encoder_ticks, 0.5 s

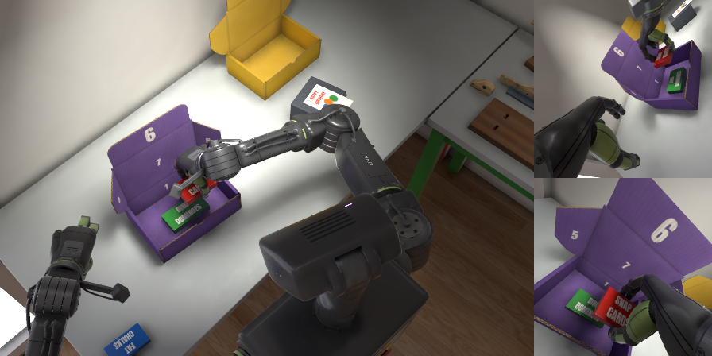R joints 79 25 -72 110 48 -99 75, 493 -46 132, 0 0 -100, 100 -1 0, 53, tips 15 10 125, 23 78 125, 6 78 125, -10 43 56, -22 41 51. L joints 93 76 -80 123 80 -49 3, 474 241 198, 35 0 -94, -67 70 -25, 76, tips 15 -1 125, 24 -92 125, 6 -92 125, -10 -40 66, -21 -39 60. Torso joints 281. Base. Camera -113 264 1234, 39 -35 -85, -66 -75 0
2949,2336,1230,3298,2595,926,2902,53,15,10,125,23,78,125,6,78,125,-10,43,56,-22,41,51,3102,2916,1134,3449,2959,1494,2086,76,15,-1,125,24,-92,125,6,-92,125,-10,-40,66,-21,-39,60,281,0,0,2048

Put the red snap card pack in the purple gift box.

2934,2265,1204,3232,2552,945,2915,39,16,23,124,23,71,125,6,72,124,-10,43,56,-22,41,51,3102,2916,1134,3450,2959,1493,2087,76,15,-2,125,24,-92,125,6,-91,125,-10,-40,66,-21,-39,60,281,0,0,2048
